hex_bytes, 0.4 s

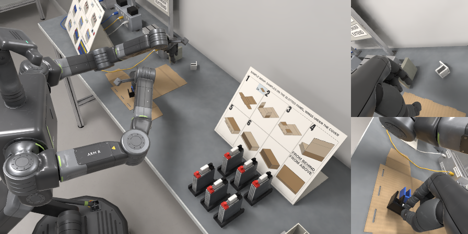R -175 990 1100, -7 99 12, -30 -13 95, 0, tips 16 39 123, 17 51 125, 6 45 63, -10 43 56, -22 41 51. L -5 941 1277, 16 98 10, -19 13 -97, 21, tips 15 -22 124, 15 -72 125, 7 -44 74, -10 -40 66, -21 -39 60. Base. Camera 1055, 0 72 69, 100 0 0

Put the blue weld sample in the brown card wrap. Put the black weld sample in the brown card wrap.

80780495D800800800FE9800800800800800800800800800800800800800800800AB95B590C85480961EC8A800800800800800800800800800800800800800800800800800800
